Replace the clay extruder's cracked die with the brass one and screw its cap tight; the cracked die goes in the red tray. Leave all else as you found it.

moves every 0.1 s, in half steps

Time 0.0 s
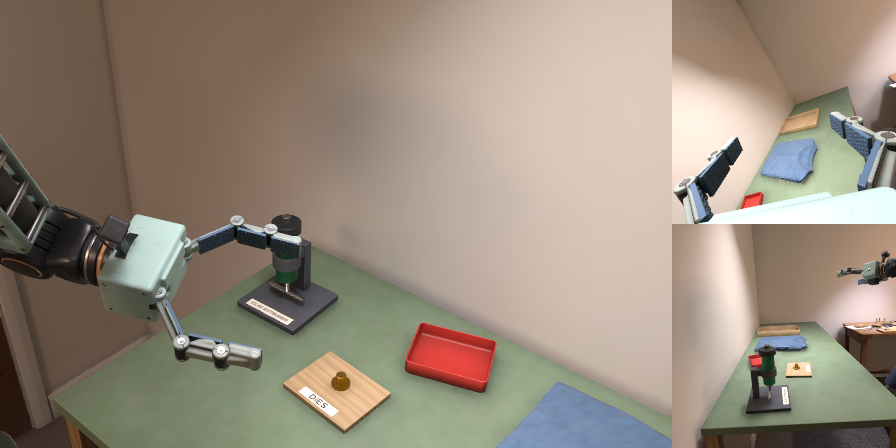C531 R487609393597512480478525406138e419531353

hold
B505501505
B516504519
B531509537
B544513551
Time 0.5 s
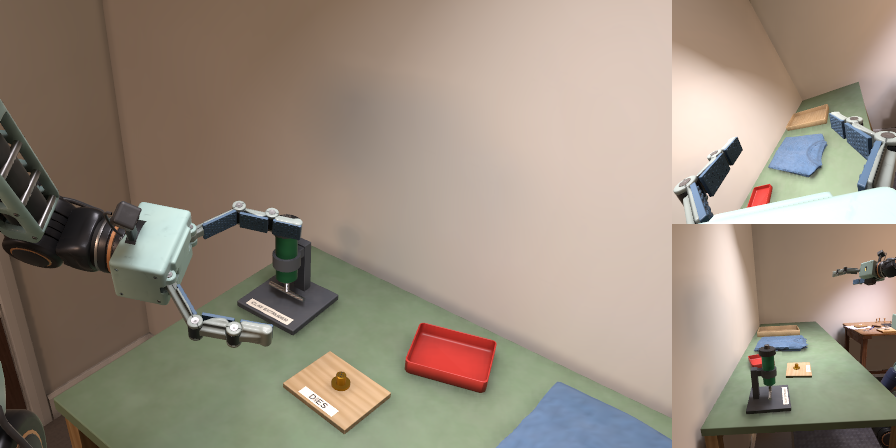C531 R488609402598512486483526405138e423531359

B551515559
B552515561
B547514556
B537511545
B523506528
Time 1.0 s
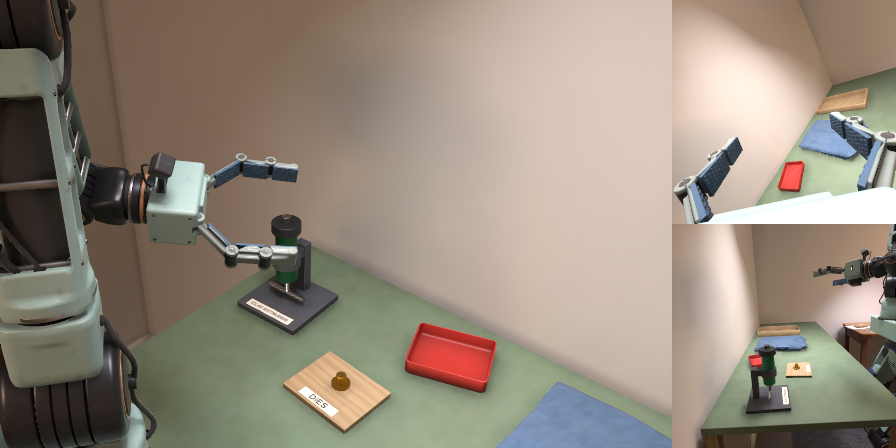C531 R489609441599512507504525403138e434531382

B509502511
hold
hold
hold
hold
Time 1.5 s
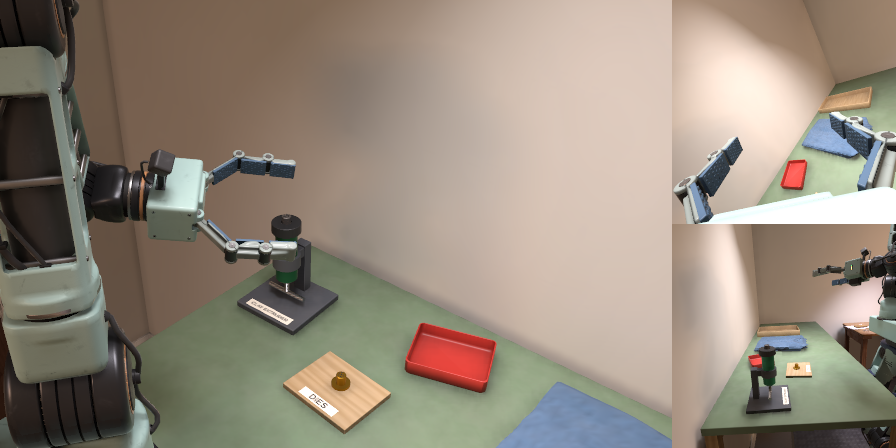C531 R489609441599512508505525403138e434531384

hold
R500500500503500501500
R500502507515500504500
R500506514529498512497
R499508524545498518500
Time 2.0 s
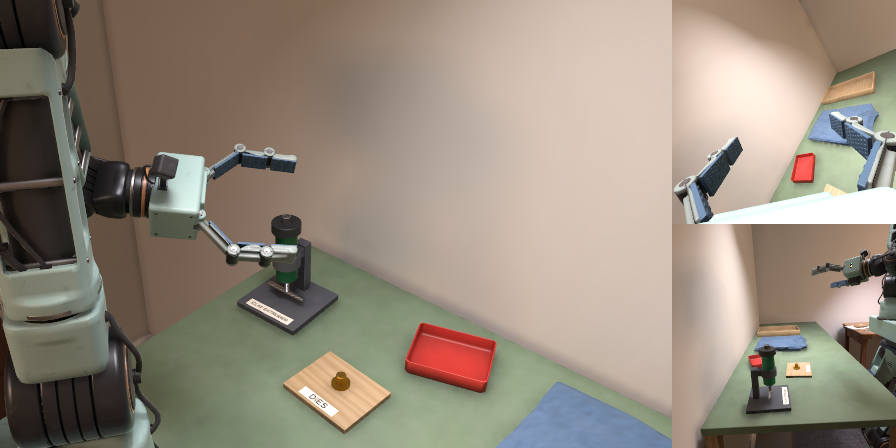C531 R489610444598516511504541409136e435531383

R499512532561498524494
R498516540574500532500
R497516543580504538497
R498516544584510543500
R498518547584512547497
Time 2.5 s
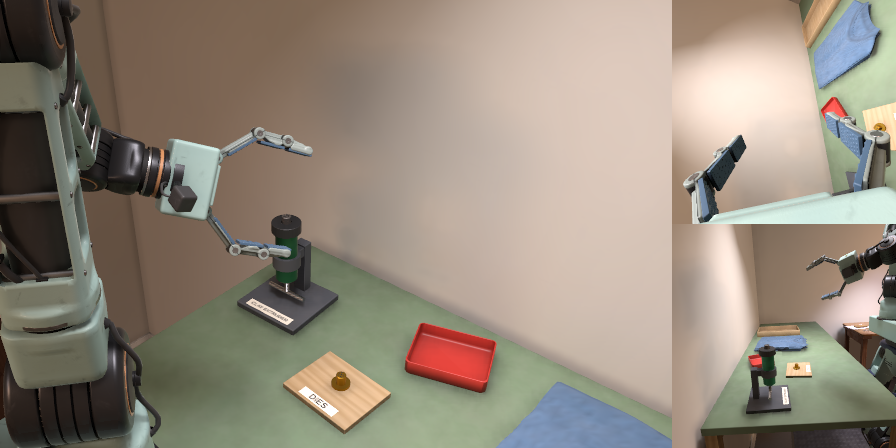C531 R488613454592533523481586453129e437530375

R498518547582516551500
R498518547580522555496
R496518548575526556500
R496518548572530558497
R496518548567536561500
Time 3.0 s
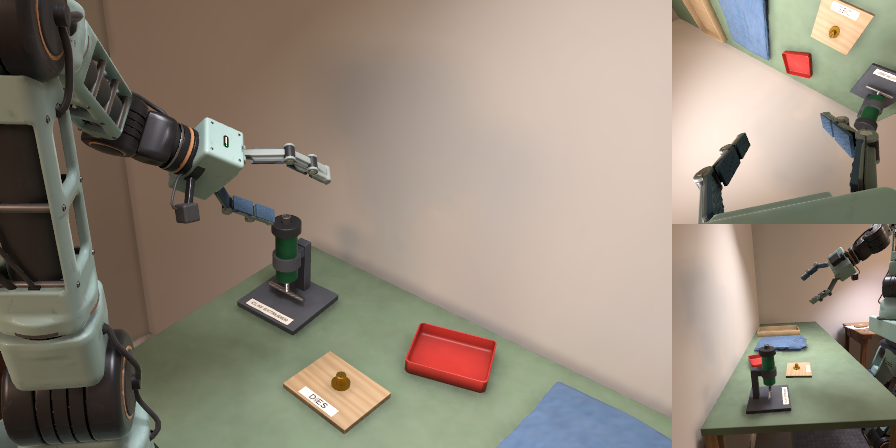C531 R487619469574556537433566535118e439530370

R499518549564540563497
R497520550559544564500
R496520548554548563496
R497518550547554565500
R495520551543558565497
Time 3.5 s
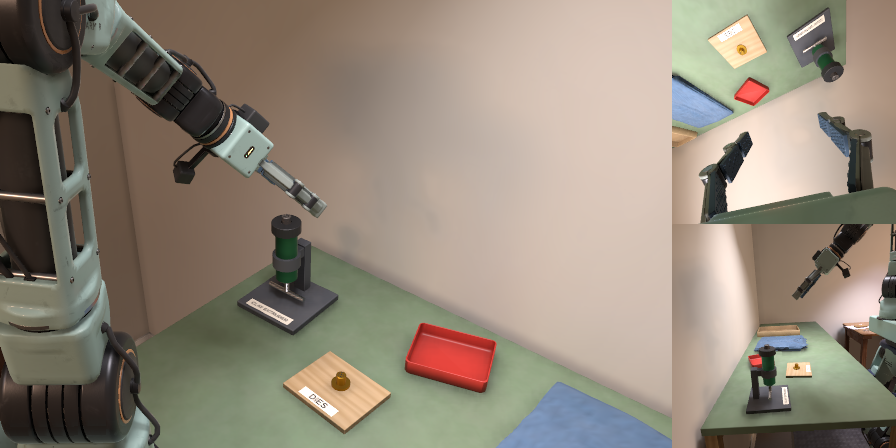C531 R487624483552575541446492584110e439530376

R495520551537562564500
R494518549532564563496
R497518550526570562500
R495522551521574561497
R494522552516576557500e505520580
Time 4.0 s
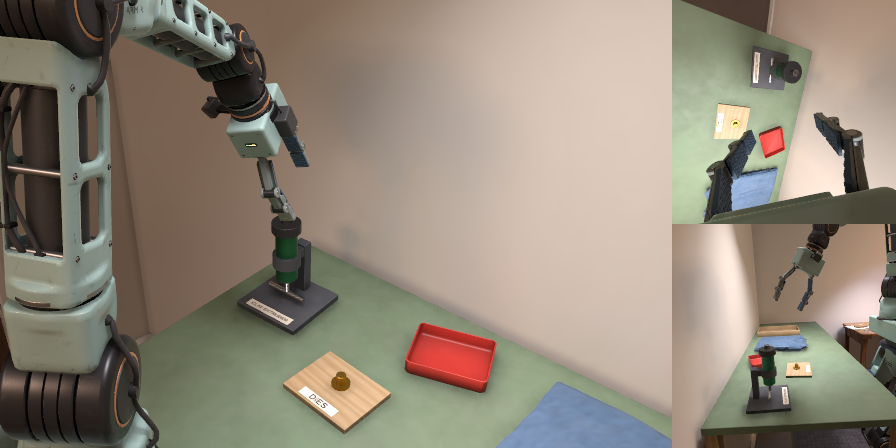C531 R486628496531588535516458589101e441532393

R495522551509580554496
R494522552503582548500
R498526552498584544497
R495526551494584538500
R498528547492584532497
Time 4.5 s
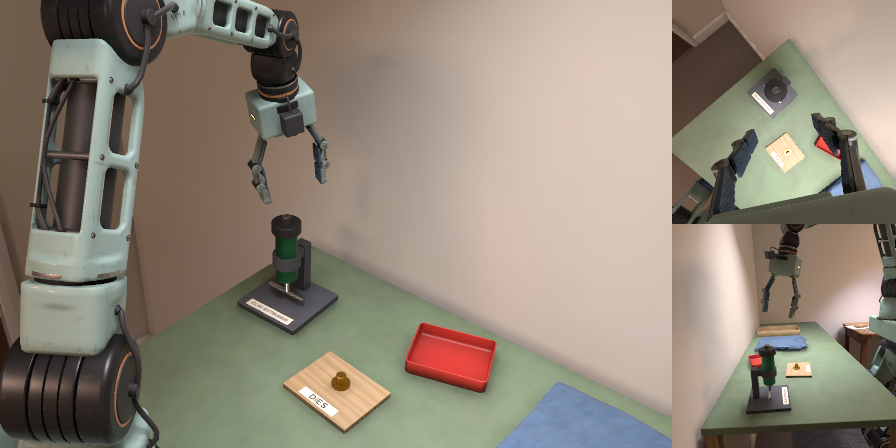C531 R485636511509598517592485536092e444543419

R496530541489578524500
R497530535488570518500
R497534528489558512500
R500536522490546507500
R500530514493534504500
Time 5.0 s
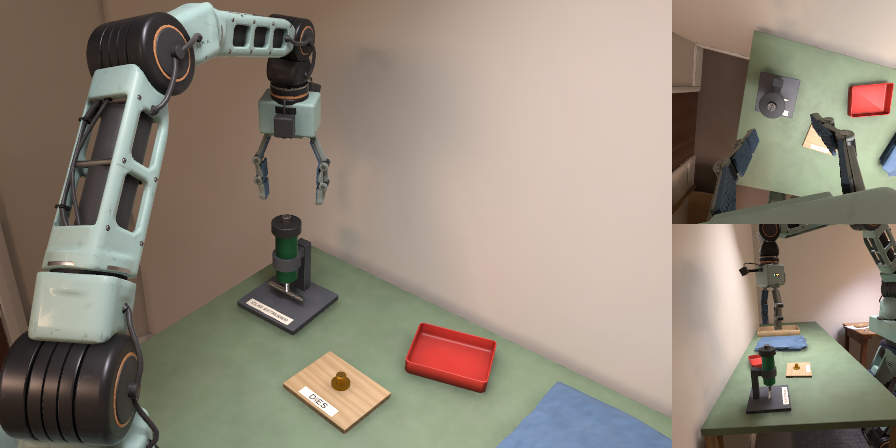C531 R484645520501600503598499480091e446559438

R499520510495522503497
R499512506497514502500
R501508504498508501500
R501504502
R501502502500502500500
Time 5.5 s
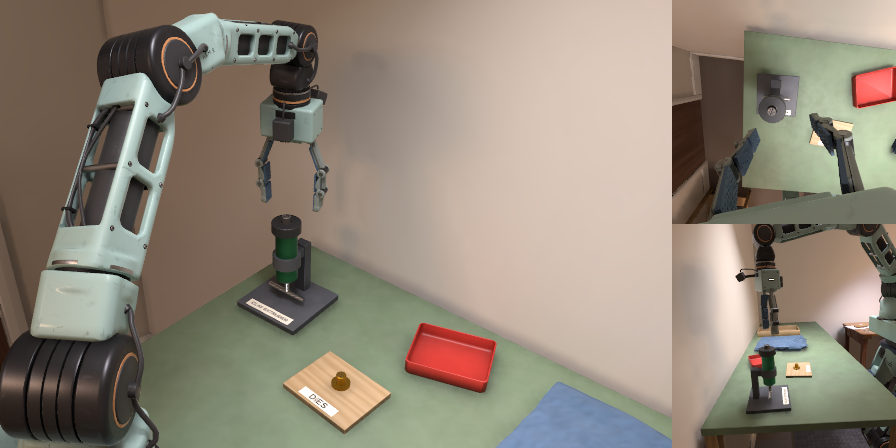C531 R484648521500600500595500470088e447564442

hold
hold
hold
R495516511500502500496
R489536524500502500489
R487554530500504500500e491540530
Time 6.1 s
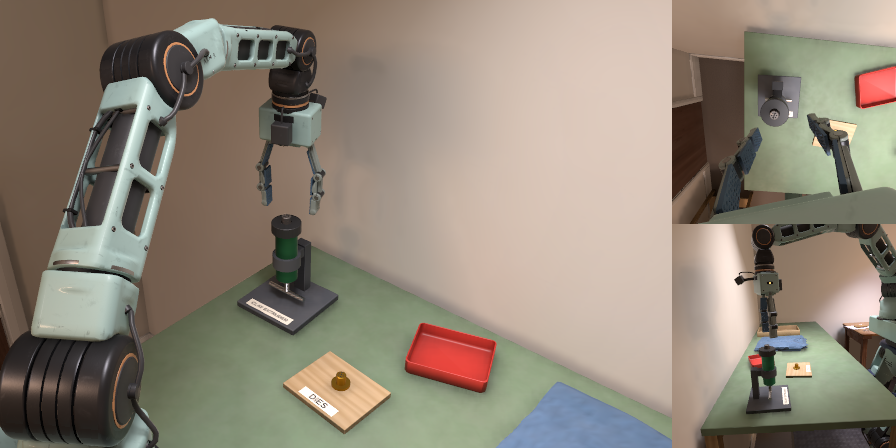C531 R483651523500600500595500469077e447567445

R487558528500504500495e482544531
R491548518500504500500e484534523
R496536508502504499500
R499522503502502499500
R500514500
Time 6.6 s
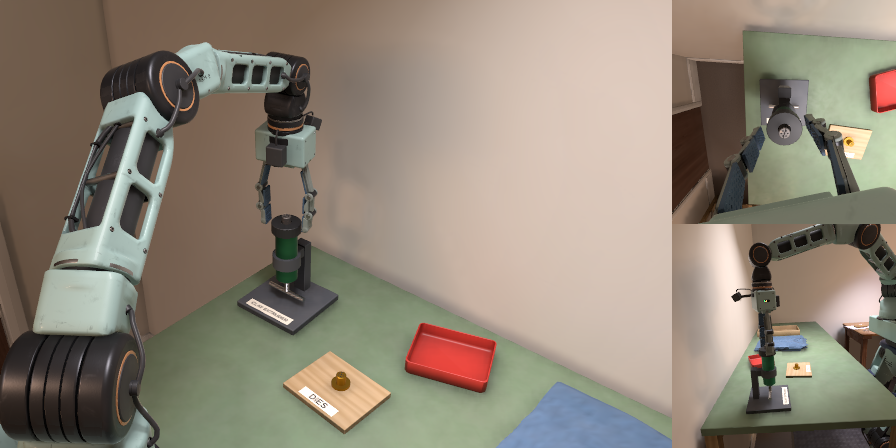C531 R481663528500600500594500465072e444574450

R500508500
hold
hold
R500500500500500500460
R500500500500500500460
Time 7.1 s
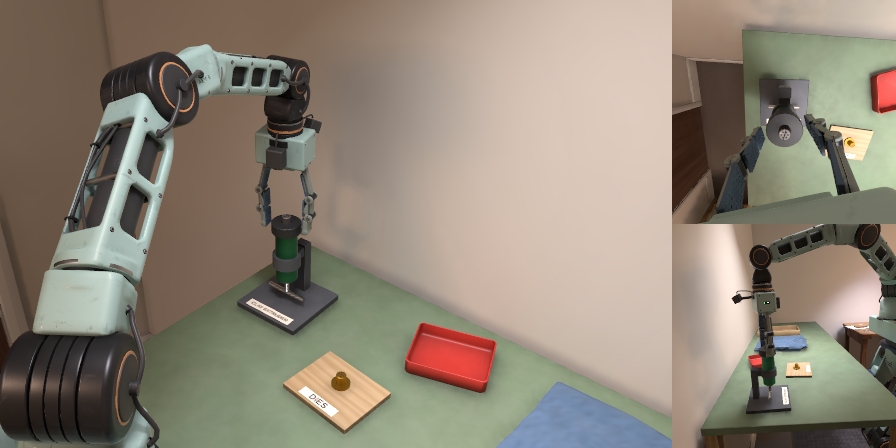C531 R481664528500600500594500465071e444575450

R500500500500500500460
R500500500500500500460
R498500501500500500490
R498500501500500500490
R498500501500500500490
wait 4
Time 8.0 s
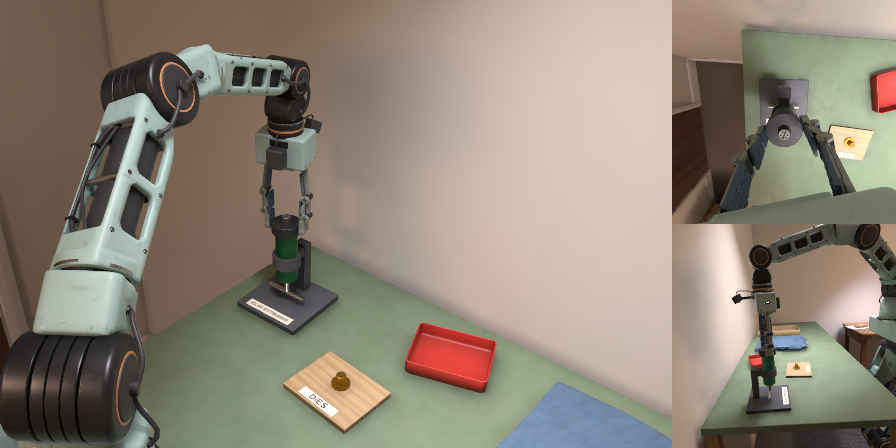C531 R481664527500600500594500465056e444575450

R500500500500456500500
R500500500500412500500
R500500500498396501500
R500500500498396501500
R502500499499394503500
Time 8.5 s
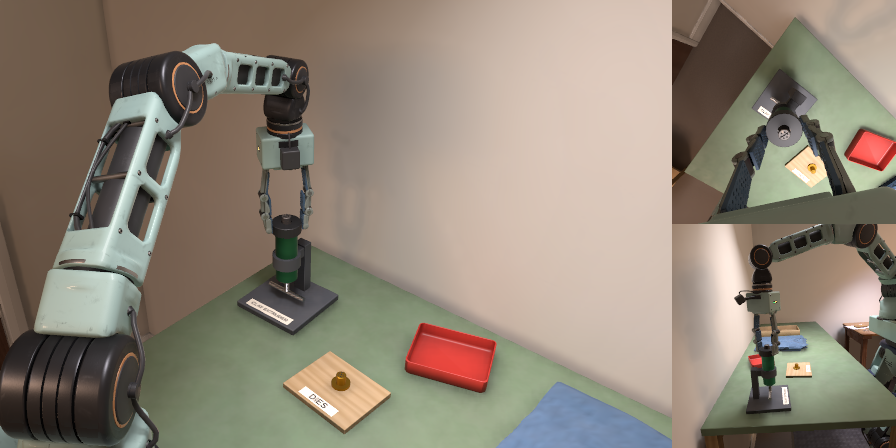C531 R481664528501600500593499537056e447573449

R502500499499394503500
R502500499499394503500
R502500499497396502500
R503500501497396502500
R503500501497396502500
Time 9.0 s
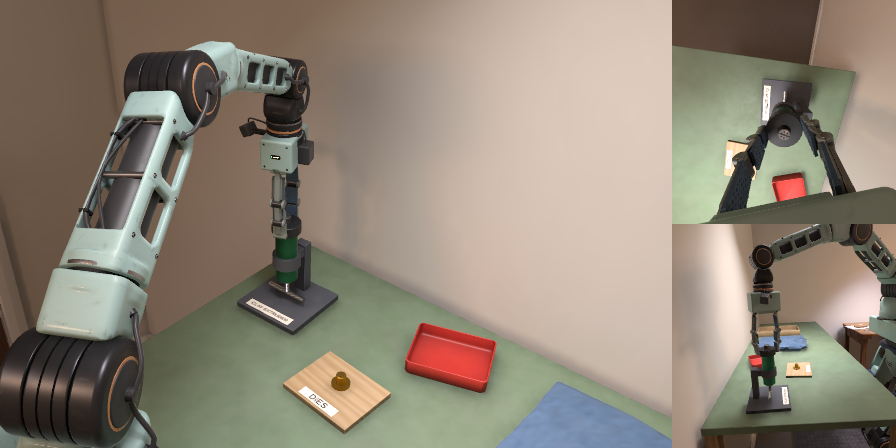C531 R481664527501600501518499598056e453571447

R503500501497394502500
R503500501498396501500
R501500502497396499500
R501500502497394499500
R501500502497396499500
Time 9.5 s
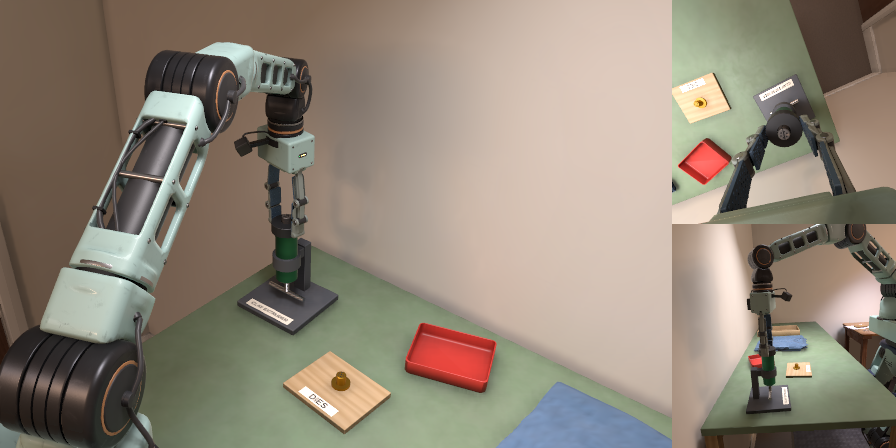C531 R481664527500600500426499567056e459571445

R501500502499396498500
R501500502500394500500
R501500502500394500500
R501500502500396500500
R501502502498394501500
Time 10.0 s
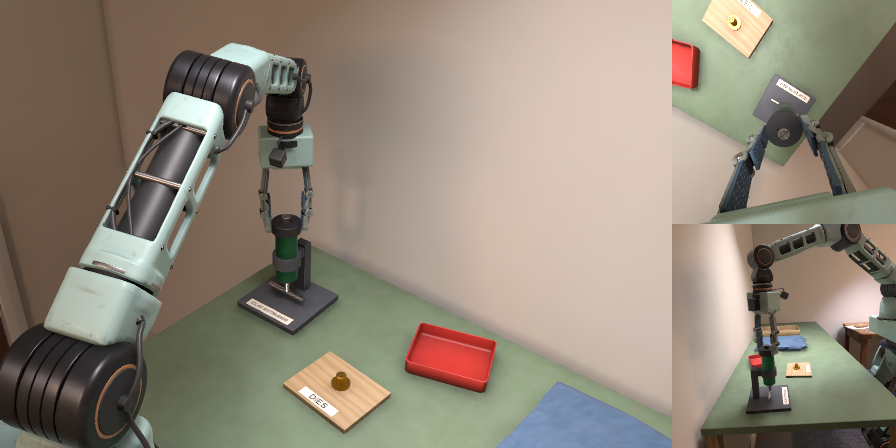C531 R481664527500600500403500474056e464572444

R501502502498394501500
R501502502498394501500
R501502502499394503500
R501502502499396503500
R501502502497396502500
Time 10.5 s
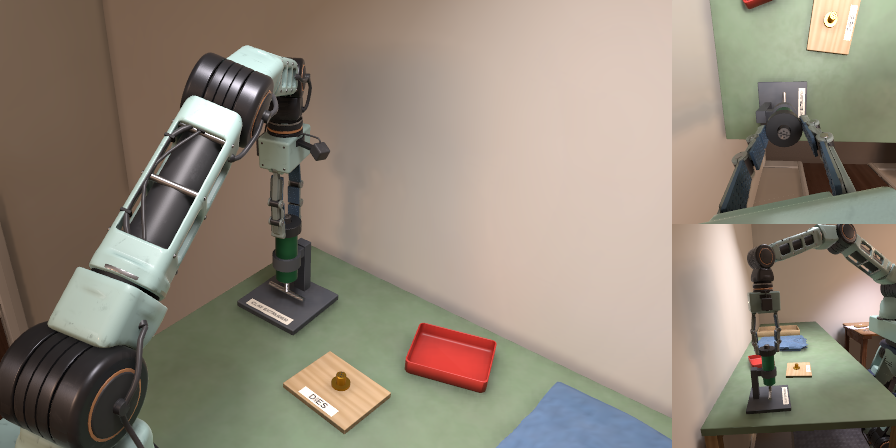C531 R481663527500600501471501404056e469572442

R501502502497394502500
R500502500498394501500
R500502500498394501500
R500502500497396499500
R500502500497396499500
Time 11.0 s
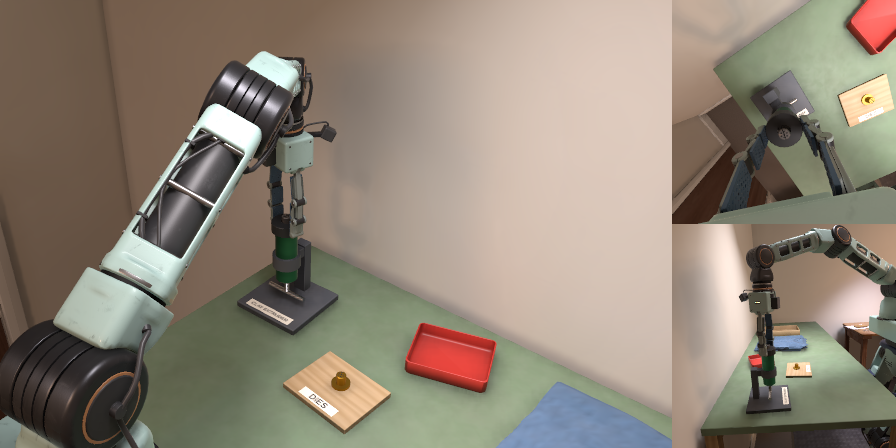C531 R481663527500600501566501425056e475575441

R500502500497394499500
R500502500497402499500
R500502500500440500500
R500502500500478500500
hold
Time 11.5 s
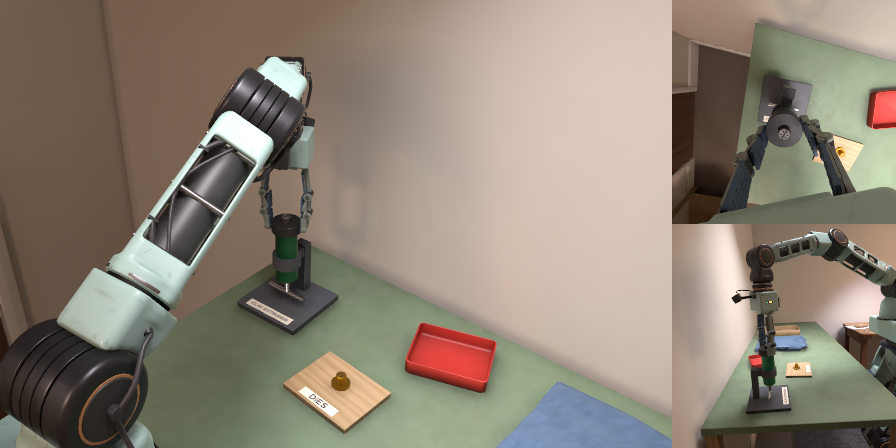C531 R481663527500600500598500482056e478577441

hold
R500502500500502500511
hold
hold
hold
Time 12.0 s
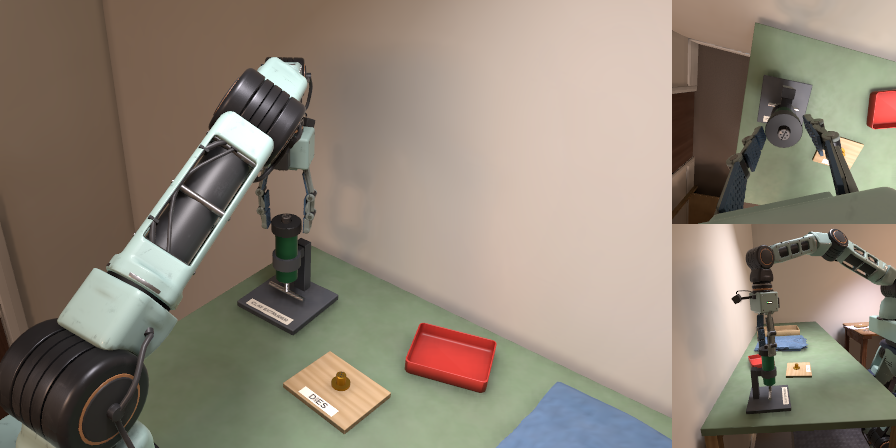C531 R481664527500600500598500482067e478577441

R500498500500508500500
R500498500500544500500
R500500500500584500500
R500500500502602499500
R500500500501604497500
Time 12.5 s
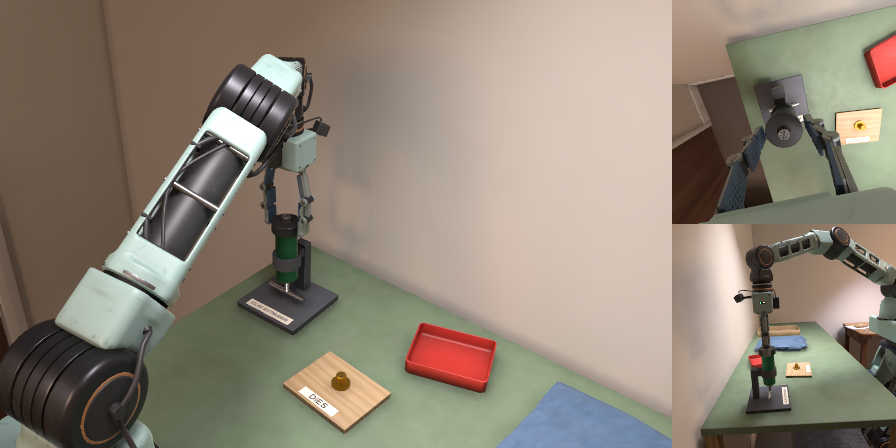C531 R481664527500600500576500434067e475575441

R500500500499606498500
R498500501500606500500
R500500500502606499500
R500500500502604499500
R500500500500604500500
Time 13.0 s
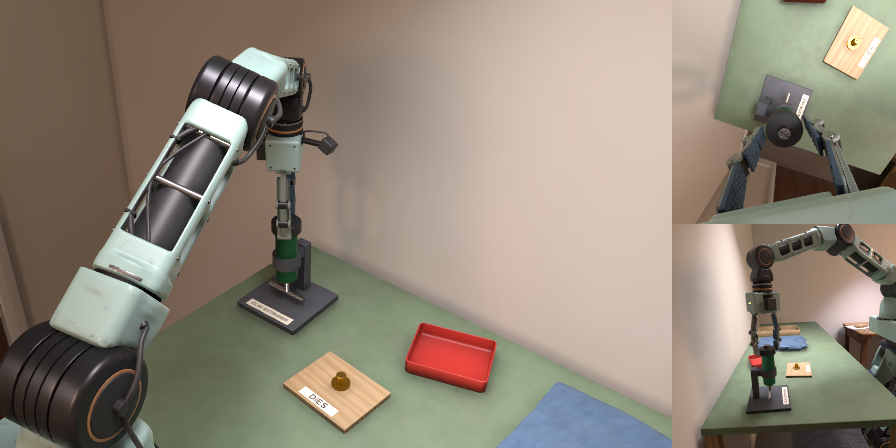C531 R481664527500600500485500401067e470573443

R500500500500606500500
R502498499501604497500
R499498498501606497500
R500500500500604500500
R501500502500604500500
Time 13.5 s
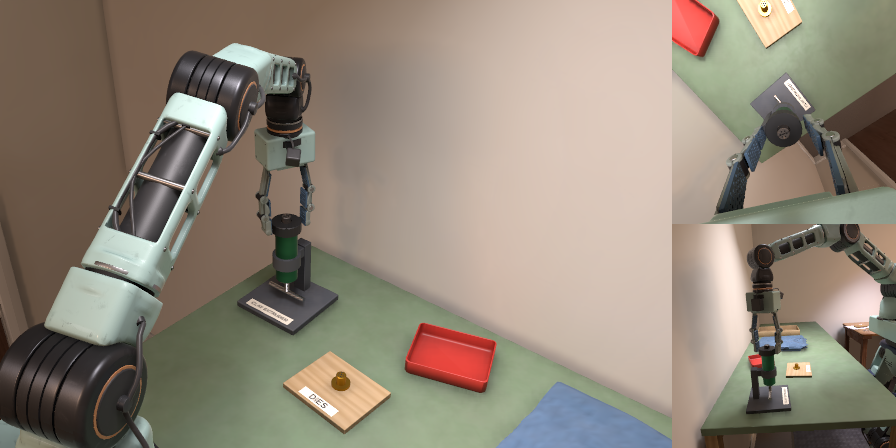C531 R481663527500600500408500461067e464572444

R500500500502604499500
R499500498502604499500
R500500500500606500500
R501500502500606500500
R500500500500606500500
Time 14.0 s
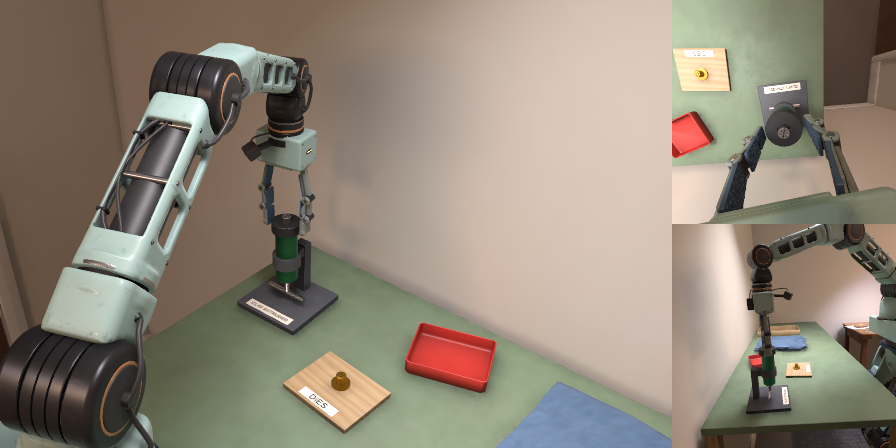C531 R481664528500600500418500557067e459572445

R499500498502606499500
R500500500501606497500
R498500501499606498500
R500500500500604500500
R502500499502604499500
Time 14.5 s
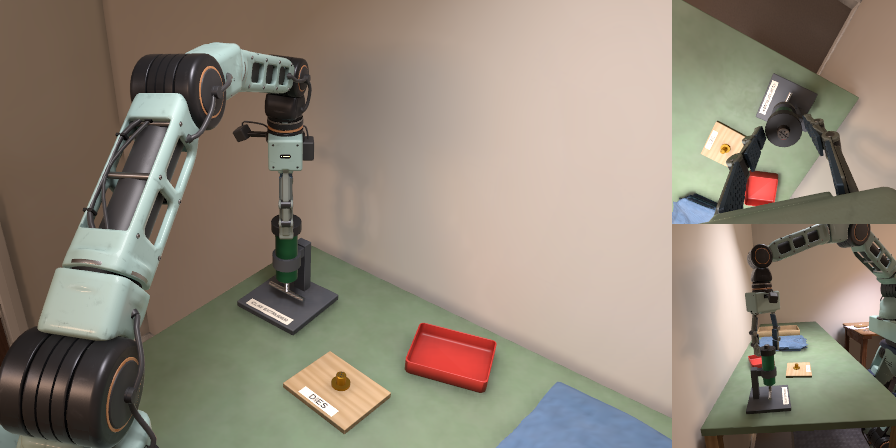C531 R481664528500600500495500600067e453572447

R500500500502604499500
R500500500502604499500
R500500500500606500500
R500500500500604500500
R500500500499604498500
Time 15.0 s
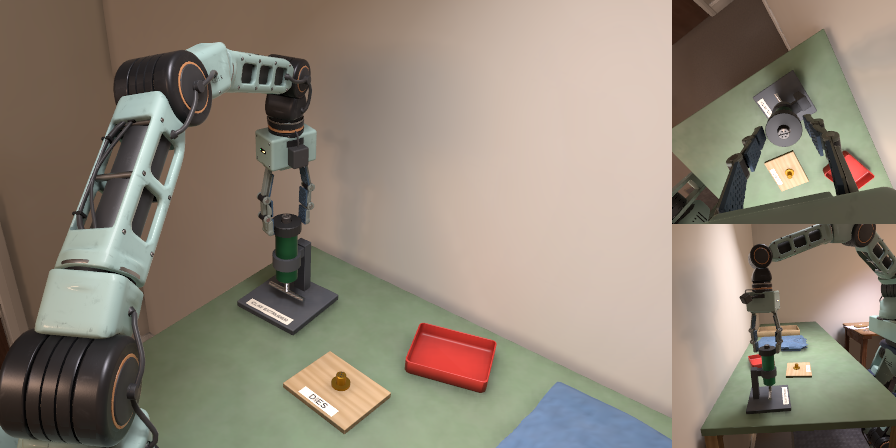C531 R481663527500600500587500550067e448573448

R500500500499606498500
R500500500502606499500
R500500500502598499500
R500500500500562500500
hold
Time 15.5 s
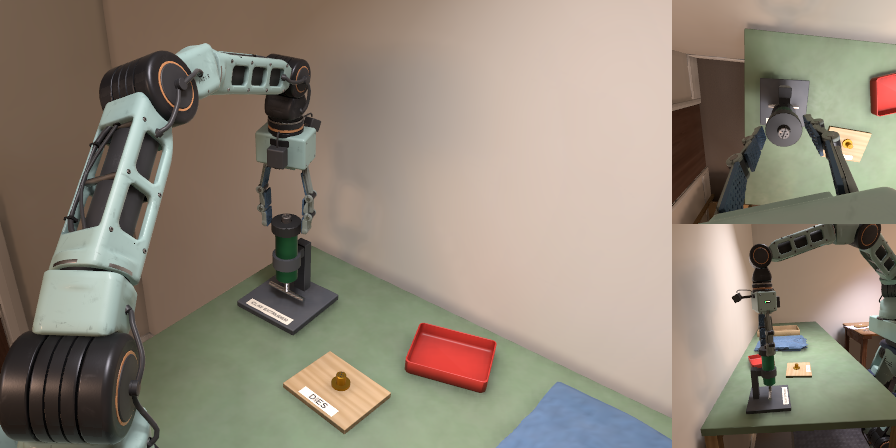C531 R481663527500600500594500466067e444574450

hold
R502500499499500498478
hold
R500500500
hold
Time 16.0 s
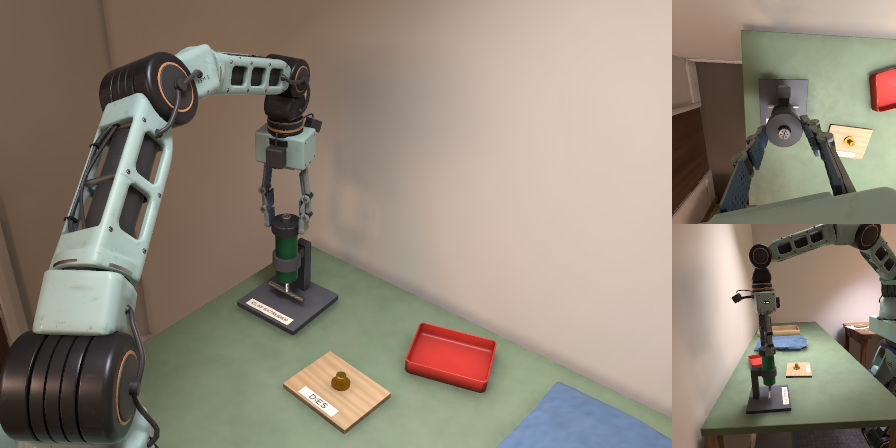C531 R481664527500600500593500464057e444575450

hold
hold
R500500500500492500500
R500500500500454500500
R500500500501414502500
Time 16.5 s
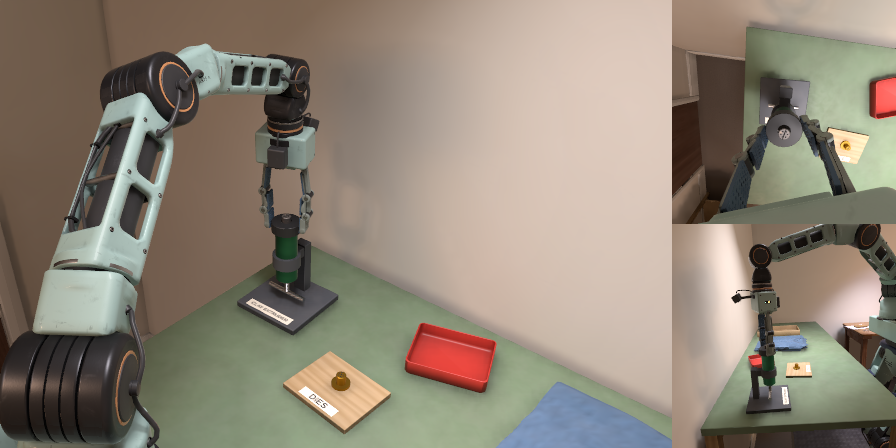C531 R481664527500600500598500479057e444574450

R500500500499398503500
R500500500498396501500
R500500500499394503500
R500500500499396503500
R502500499499394503500
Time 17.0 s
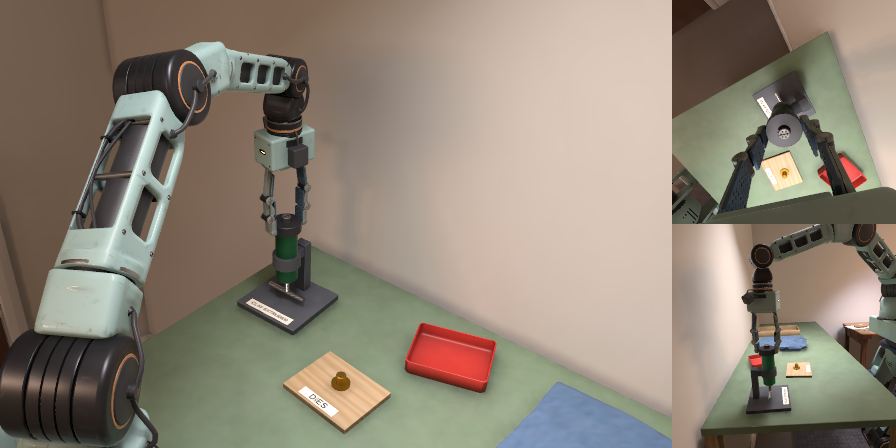C531 R481663527501600500571499570057e449572448

R502500499498394504500
R502500499497396502500
R501500502497396502500
R501500502497394502500
R501500502497396502500
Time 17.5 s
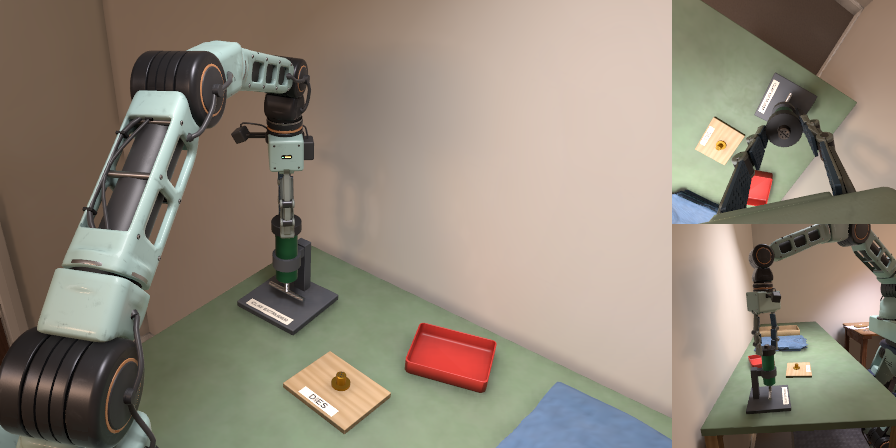C531 R481663527500600501488499599057e455571446

R501500502497396499500
R501500502497394499500
R501500502497394499500
R501500502497394499500
R501500502497396499500
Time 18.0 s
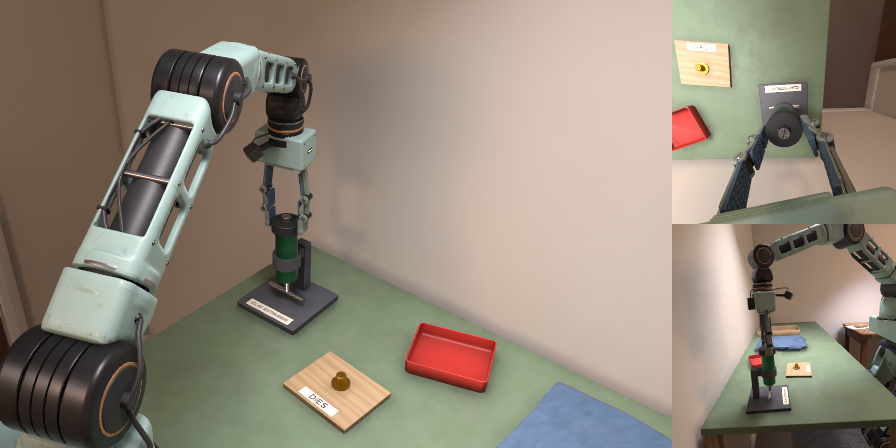C531 R481663527500600501405499533057e461571444

R501500502497396499500
R501500502500396500500
R501500502500394500500
R501500502500394500500
R500500500500394500500
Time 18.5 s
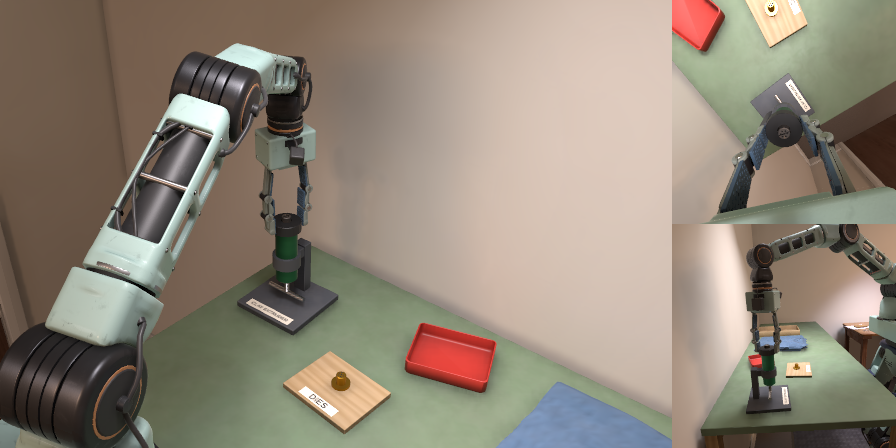C531 R481663527500600500416500446057e466572443

R500502500498394501500
R500502500498396501500
R500502500498396501500
R500502500498394501500
R500502500497394502500
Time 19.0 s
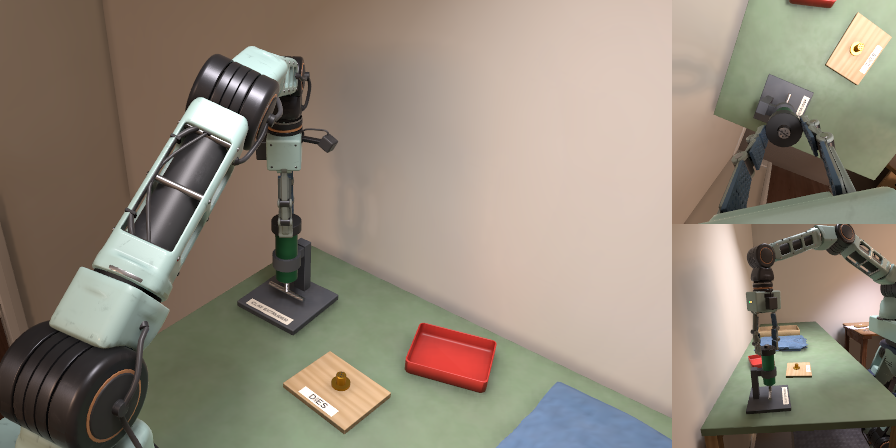C531 R481663527501600501511501401057e471573442

R500502500497396502500
R500502500497394502500
R500502500497394499500
R500502500497394499500
R500502500497402499500
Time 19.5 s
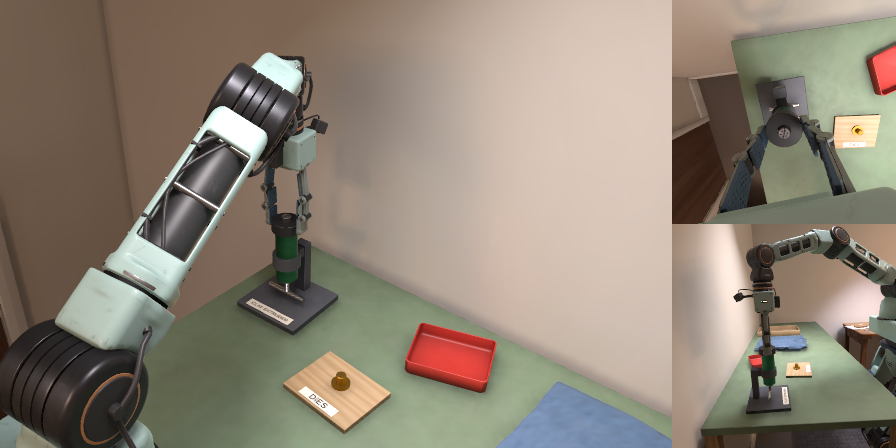C531 R481663527500600501590501457057e476576441

R500502500497440499500
hold
R500502500499498498500
hold
R500502500499500498510
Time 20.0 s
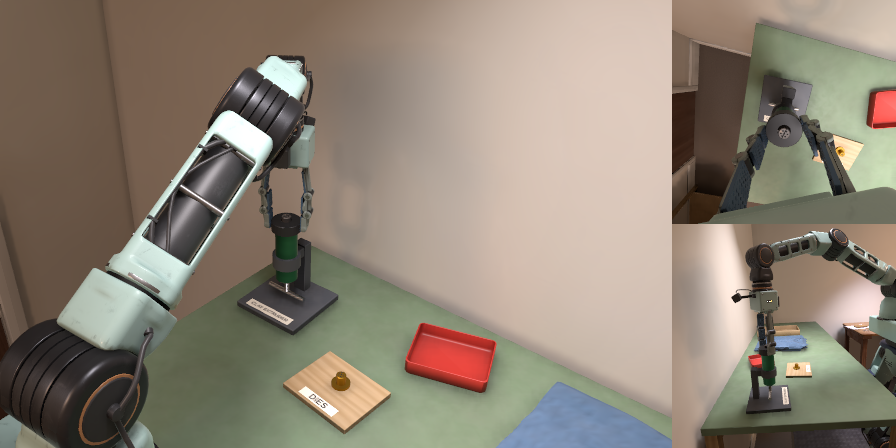C531 R481663527499600500598501482056e477577441

hold
hold
hold
R500498500500508500500
R500500500502544499500
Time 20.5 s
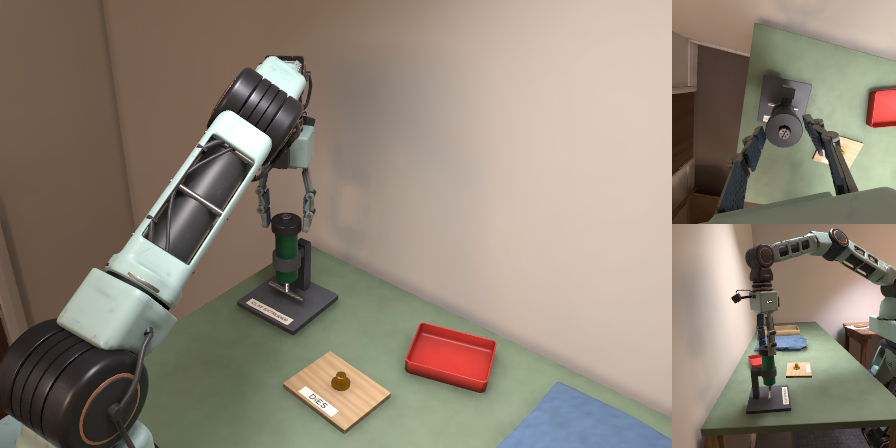C531 R481663527500600500598500480067e477577441

R500500500502584499500
R500500500502602499500
R500498500500606500500
R500498500500606500500
R500500500502606499500
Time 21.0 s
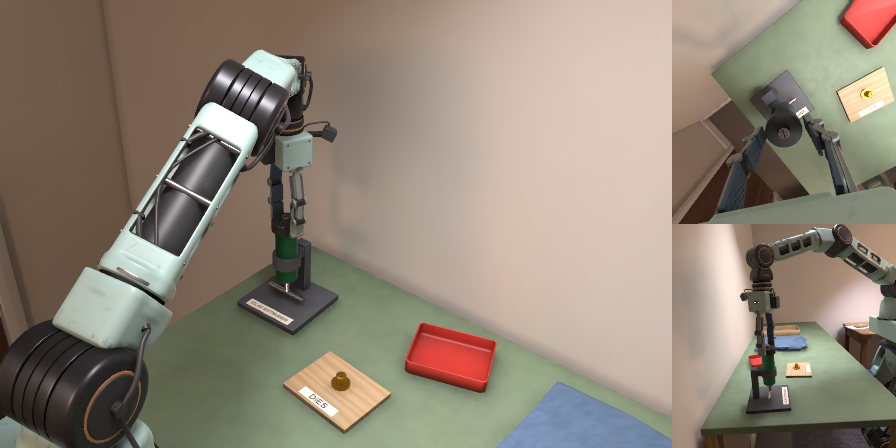C531 R481663527500600500543500410067e473574442

R500500500501606497500
R500500500500604500500
R500500500500604500500
R500500500502604499500
R500500500502604499500
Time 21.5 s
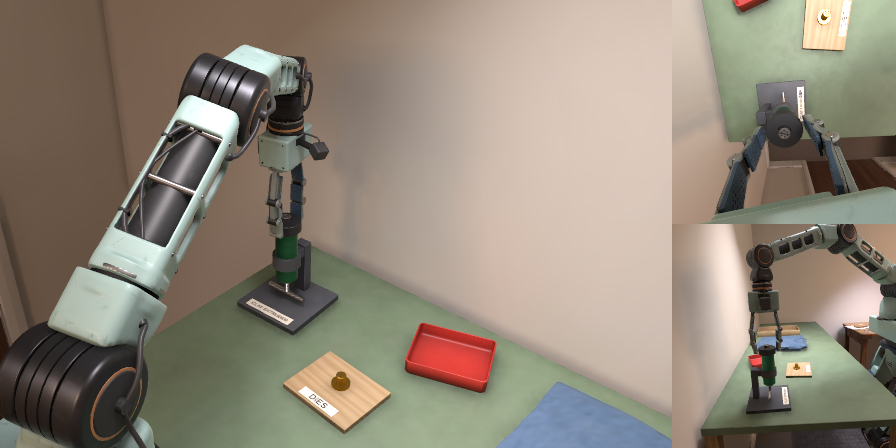C531 R481663527500600500447500415067e467572443

R500500500500606500500
R500500500500606500500
R500500500499604498500
R500498500499604498500
R500500500502606499500
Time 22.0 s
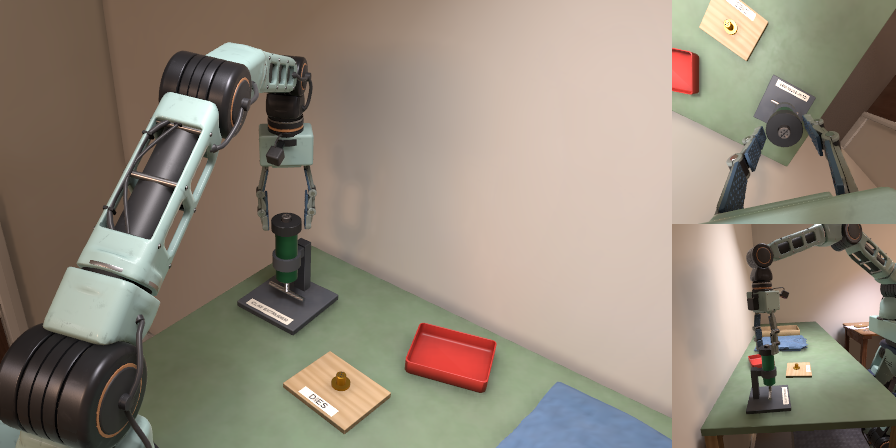C531 R481663527500600500400500499067e462572445

R500500500502606499500
R500500500502606499500
R500500500500606500500
R500500500500606500500
R500500500500606500500
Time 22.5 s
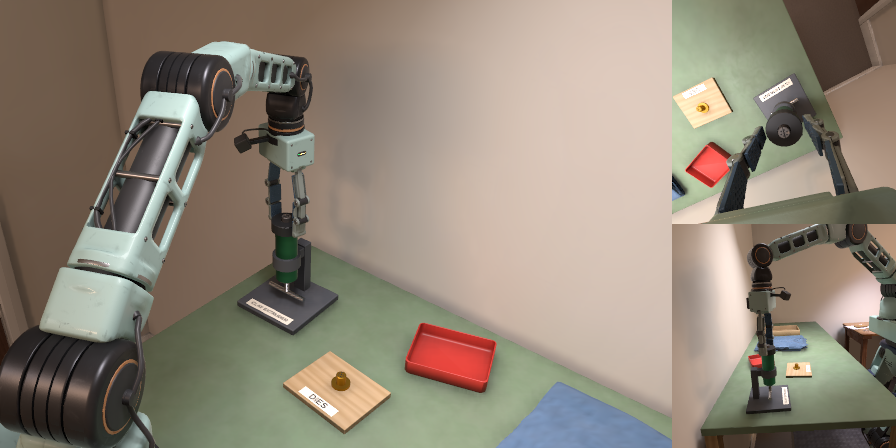C531 R481663527500600500447500585067e456571446

R498500501501606497500
R500500500501604497500
R500500500502604499500
R500500500500606500500
R500500500500606500500
